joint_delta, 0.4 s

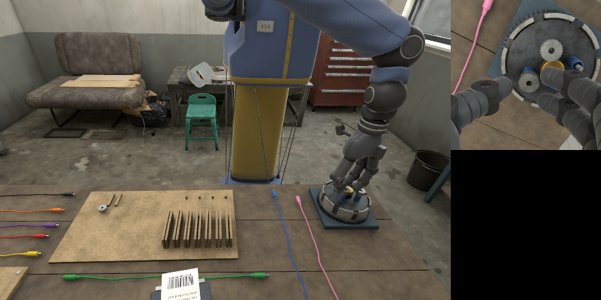R joints 106 2 -119 93 -61 14 63, 734 149 130, 1 -1 -100, -46 89 -1, 27, tips 0 -26 177, 15 24 178, -15 24 178. Torso joints 732. Base. Camera 1228 -191 579, -82 -1 -57, -2 100 1

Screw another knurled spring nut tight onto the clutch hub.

R545471432508582538063500t500500500i500500500m500500500 T501 B500500500
